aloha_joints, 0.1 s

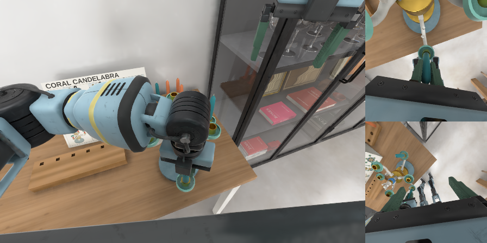R joints 138 46 -96 100 -64 104 -105, 430 -240 502, 0 -1 -100, -33 -94 1, 110. L joints 97 9 -88 113 -97 95 86, 317 -31 254, 1 1 -100, -31 -95 -1, 18. Torso joints 486. Base. Camera 131 -6 666, 65 -5 -75, -8 -100 0
[1.696, 0.151, -1.532, 1.974, -1.696, 1.650, 1.498, 0.16, 2.413, 0.797, -1.675, 1.744, -1.116, 1.814, -1.826, 1.00, 0.486, 0.000, 0.000, 0.000]

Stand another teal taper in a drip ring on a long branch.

[1.688, 0.152, -1.539, 1.971, -1.706, 1.643, 1.494, 0.12, 2.413, 0.797, -1.675, 1.744, -1.116, 1.814, -1.826, 1.00, 0.486, 0.000, 0.000, 0.000]
